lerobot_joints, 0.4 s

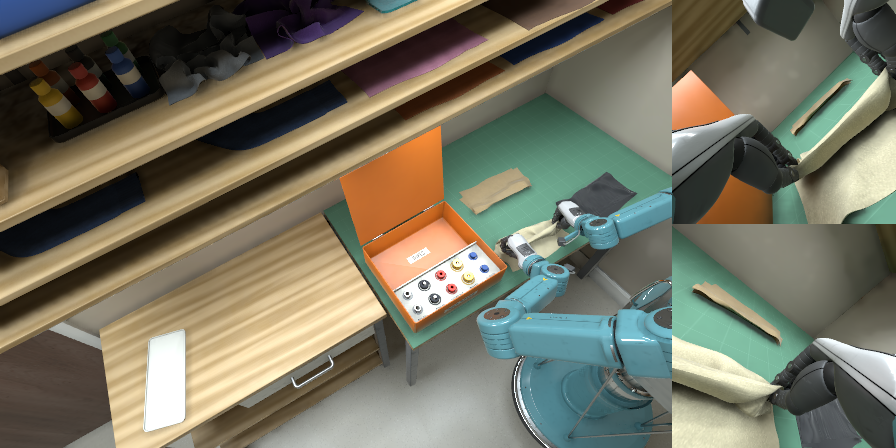R joints 48 17 -89 94 -4 -97 108, 456 -93 39, 21 -11 -97, 87 -44 24, 0, tips 16 36 124, 23 46 124, 4 44 124. L joints 49 35 -99 104 -26 -67 103, 462 108 46, 43 -6 -90, -89 12 -44, 0, tips 15 -34 124, 22 -47 125, 5 -45 124. Torso joints 367. Base. Camera 115 719 1178, 54 -14 -83, -47 -87 -16
{"right_j1.pos": 47.7, "right_j2.pos": 17.3, "right_j3.pos": -89.5, "right_j4.pos": 93.7, "right_j5.pos": -4.4, "right_j6.pos": -97.0, "right_j7.pos": 108.2, "right_grip.pos": 0, "right_thumb_x.pos": 15.5, "right_thumb_y.pos": 36.3, "right_thumb_z.pos": 124.3, "right_index_x.pos": 23.3, "right_index_y.pos": 46.3, "right_index_z.pos": 124.4, "right_middle_x.pos": 3.6, "right_middle_y.pos": 44.3, "right_middle_z.pos": 124.2, "left_j1.pos": 49.4, "left_j2.pos": 35.5, "left_j3.pos": -99.4, "left_j4.pos": 104.2, "left_j5.pos": -26.5, "left_j6.pos": -66.8, "left_j7.pos": 103.1, "left_grip.pos": 0, "left_thumb_x.pos": 14.8, "left_thumb_y.pos": -34.3, "left_thumb_z.pos": 124.1, "left_index_x.pos": 21.6, "left_index_y.pos": -47.2, "left_index_z.pos": 124.6, "left_middle_x.pos": 4.6, "left_middle_y.pos": -44.7, "left_middle_z.pos": 124.3, "t1.pos": 367.4, "forward.pos": 0.0, "left.pos": 0.0, "turn_left.pos": 0.0}

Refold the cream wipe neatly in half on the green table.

{"right_j1.pos": 47.2, "right_j2.pos": 17.4, "right_j3.pos": -89.8, "right_j4.pos": 94.1, "right_j5.pos": -5.1, "right_j6.pos": -97.5, "right_j7.pos": 108.6, "right_grip.pos": 0, "right_thumb_x.pos": 17.1, "right_thumb_y.pos": 51.7, "right_thumb_z.pos": 119.0, "right_index_x.pos": 19.5, "right_index_y.pos": 36.1, "right_index_z.pos": 119.3, "right_middle_x.pos": 4.8, "right_middle_y.pos": 40.6, "right_middle_z.pos": 121.7, "left_j1.pos": 48.9, "left_j2.pos": 35.7, "left_j3.pos": -99.6, "left_j4.pos": 104.6, "left_j5.pos": -27.1, "left_j6.pos": -66.9, "left_j7.pos": 103.3, "left_grip.pos": 0, "left_thumb_x.pos": 16.9, "left_thumb_y.pos": -48.0, "left_thumb_z.pos": 119.7, "left_index_x.pos": 19.7, "left_index_y.pos": -37.1, "left_index_z.pos": 120.6, "left_middle_x.pos": 4.8, "left_middle_y.pos": -42.1, "left_middle_z.pos": 122.8, "t1.pos": 367.4, "forward.pos": -0.2, "left.pos": 0.0, "turn_left.pos": 0.0}
